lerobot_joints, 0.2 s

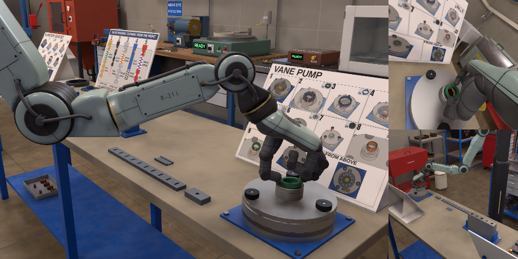R joints -13 22 86 -6 -71 9, 712 145 87, 1 0 -100, 100 8 1, 23, tips 22 27 130, 23 83 130, 9 54 76, -13 51 67. Torso joints 693. Base. Camera 622 -575 430, -14 94 -31, 99 15 0
{"j1.pos": -12.9, "j2.pos": 21.9, "j3.pos": 86.3, "j4.pos": -5.6, "j5.pos": -71.3, "j6.pos": 8.5, "grip.pos": 20, "thumb_x.pos": 22.4, "thumb_y.pos": 27.0, "thumb_z.pos": 129.6, "index_x.pos": 23.0, "index_y.pos": 83.0, "index_z.pos": 130.0, "middle_x.pos": 8.5, "middle_y.pos": 54.4, "middle_z.pos": 75.6, "ring_x.pos": -13.4, "ring_y.pos": 51.4, "ring_z.pos": 67.2, "t1.pos": 693.2, "forward.pos": 0.0, "left.pos": 0.0, "turn_left.pos": 0.0}

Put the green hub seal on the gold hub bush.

{"j1.pos": -12.8, "j2.pos": 22.0, "j3.pos": 86.0, "j4.pos": -5.6, "j5.pos": -71.3, "j6.pos": 8.5, "grip.pos": 21, "thumb_x.pos": 22.4, "thumb_y.pos": 26.1, "thumb_z.pos": 129.5, "index_x.pos": 22.8, "index_y.pos": 84.1, "index_z.pos": 130.0, "middle_x.pos": 8.7, "middle_y.pos": 53.6, "middle_z.pos": 76.2, "ring_x.pos": -13.4, "ring_y.pos": 50.5, "ring_z.pos": 67.6, "t1.pos": 693.1, "forward.pos": 0.1, "left.pos": 0.0, "turn_left.pos": 0.0}
